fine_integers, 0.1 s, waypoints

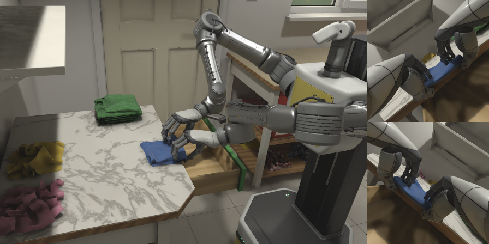R 650 -68 810, 53 13 -84, 81 21 54, 27, tips 15 27 134, 25 71 135, 6 70 135, -11 71 131. L 650 28 811, 53 -14 -84, -81 20 -54, 28, tips 15 -27 134, 25 -70 135, 6 -72 135, -11 -71 132. Base. Camera 963 895 1457, -30 -82 -49, -95 32 5
64992,-6809,80994,16704,21472,6313,2710,1476,2721,13378,2519,7058,13538,650,7044,13526,-1115,7104,13134,64950,2800,81069,-16742,21483,-6425,2766,1475,-2728,13396,2471,-7049,13540,626,-7179,13518,-1112,-7098,13152,0,0,0

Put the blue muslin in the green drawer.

64575,-6704,81187,16712,21474,6310,1279,1605,3501,13480,2521,6329,13546,649,6312,13530,-1113,6366,13136,64545,2792,81324,-16823,21491,-6374,1459,1605,-3412,13399,2472,-6306,13545,625,-6368,13521,-1111,-6369,13156,94,0,-1
